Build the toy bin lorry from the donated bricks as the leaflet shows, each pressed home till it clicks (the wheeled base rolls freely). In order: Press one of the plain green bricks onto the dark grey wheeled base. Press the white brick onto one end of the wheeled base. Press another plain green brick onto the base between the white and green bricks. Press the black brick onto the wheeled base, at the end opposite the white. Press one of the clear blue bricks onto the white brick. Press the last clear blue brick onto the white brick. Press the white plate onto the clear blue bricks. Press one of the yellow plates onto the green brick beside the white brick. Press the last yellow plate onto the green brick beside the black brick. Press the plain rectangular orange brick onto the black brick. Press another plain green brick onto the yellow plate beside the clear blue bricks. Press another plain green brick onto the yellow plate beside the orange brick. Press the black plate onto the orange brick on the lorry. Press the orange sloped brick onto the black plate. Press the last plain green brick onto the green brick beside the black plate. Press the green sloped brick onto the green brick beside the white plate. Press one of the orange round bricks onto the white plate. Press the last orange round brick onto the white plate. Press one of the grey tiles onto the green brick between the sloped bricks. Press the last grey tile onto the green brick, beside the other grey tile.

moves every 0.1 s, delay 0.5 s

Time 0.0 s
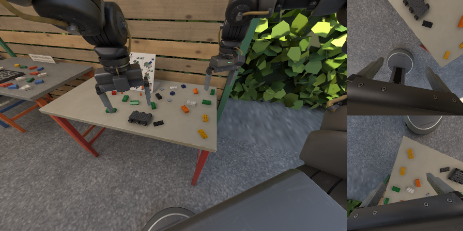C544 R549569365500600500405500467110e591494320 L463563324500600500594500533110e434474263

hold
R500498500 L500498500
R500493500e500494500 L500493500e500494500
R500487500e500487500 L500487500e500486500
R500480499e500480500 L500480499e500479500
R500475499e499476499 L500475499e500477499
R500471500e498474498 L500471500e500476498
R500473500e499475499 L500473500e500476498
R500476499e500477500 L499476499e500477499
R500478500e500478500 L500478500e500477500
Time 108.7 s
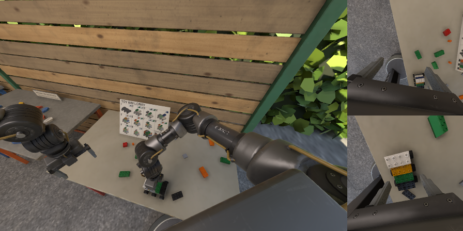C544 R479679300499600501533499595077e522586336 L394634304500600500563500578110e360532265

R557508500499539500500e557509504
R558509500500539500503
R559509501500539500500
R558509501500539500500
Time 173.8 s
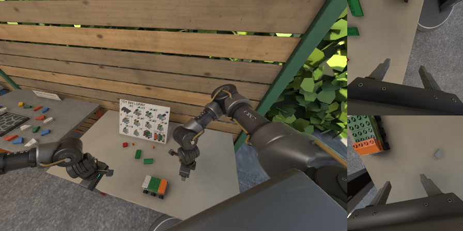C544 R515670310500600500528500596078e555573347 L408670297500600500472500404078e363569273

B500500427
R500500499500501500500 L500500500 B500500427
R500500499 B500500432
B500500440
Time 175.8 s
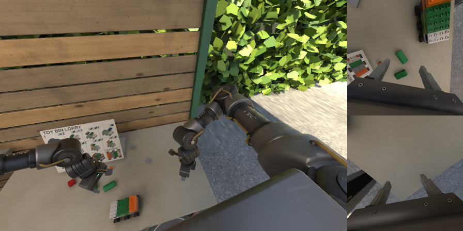C544 R514670310500600500528500596078e554573347 L403673298500600499484499401084e360572268

L475525506500481500500
L487518504500490501500
L495509502501497501500
hold
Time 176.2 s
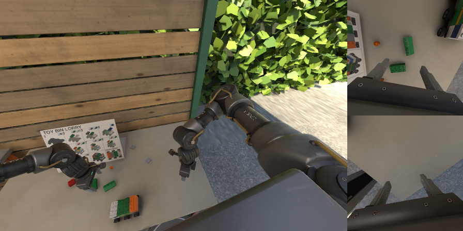C544 R515669310500600500528500596078e554573347 L386686303501600499525499403084e359580262

L500500499
hold
hold
hold
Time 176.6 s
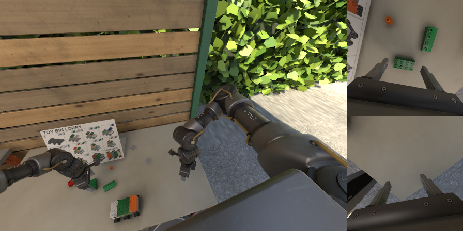C544 R515669310500600500528500596078e554573347 L378694305501600499546499411087e361584262

hold
L497504497e500499500
L494509494500499500500
L494517494
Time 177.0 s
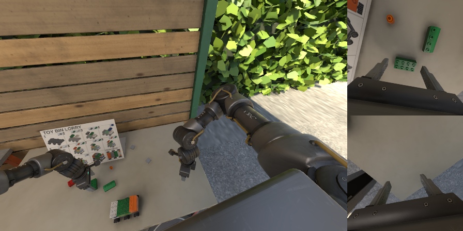C544 R515670310500600500528500596078e554573347 L377695305500600500547500412087e361585262

L497521497
L500517500
L501509500
hold
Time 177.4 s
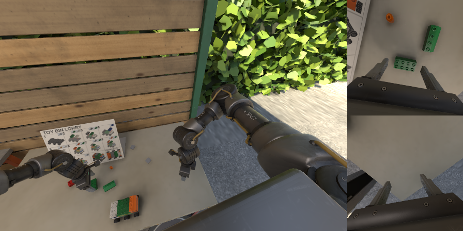C544 R514670310500600500528500596078e554573347 L376696304500600500547500411087e360585262

L500501500
L500500500500500500465
hold
hold
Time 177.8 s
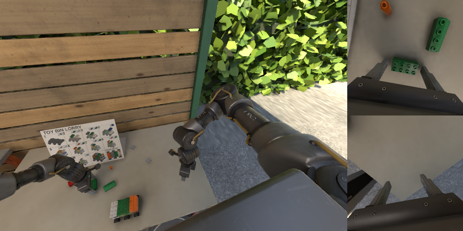C544 R515670310500600500528500596078e554573347 L375703303500600500547500412087e363589262

L500500500
hold
hold
hold
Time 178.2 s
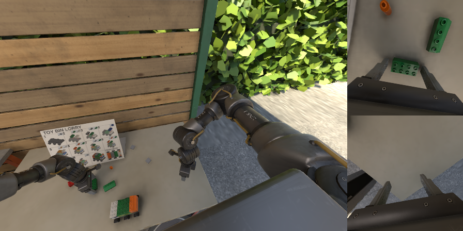C544 R515670310500600500528500596078e554573347 L375703303500600500547500412082e363590262

hold
L500489500
L501476500
L504461498501502500500
L511455495500503500500
L523457490500505500500e488473496
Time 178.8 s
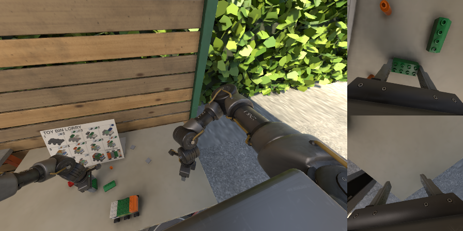C544 R515670310500600500528500596078e554573347 L375703303500600500547500412063e363590262

L535464485499505500500
L544476481499506500500
L550485479499506500500
L552491478500506500500
